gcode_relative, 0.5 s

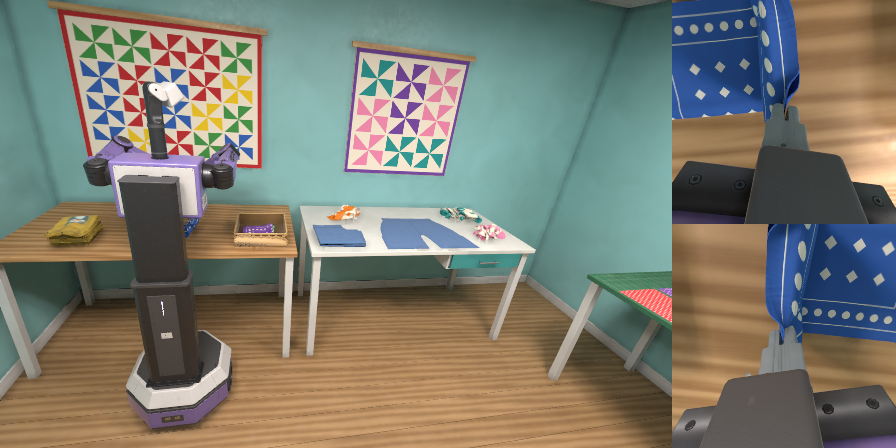R 498 -34 120, -19 -5 -98, -25 97 -1, 3. L 358 -32 125, 30 -7 -95, -30 -95 -2, 2. Base. Camera -1443 -433 881, 89 -22 -39, -20 -98 9

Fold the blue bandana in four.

T1 G91 G1 X2.0 Y28.1 Z5.0 A-1.4 B0.8 C-9.1 S3.7
T2 G91 G1 X-0.3 Y29.6 Z5.2 A-3.0 B-1.3 C9.2 S0.0
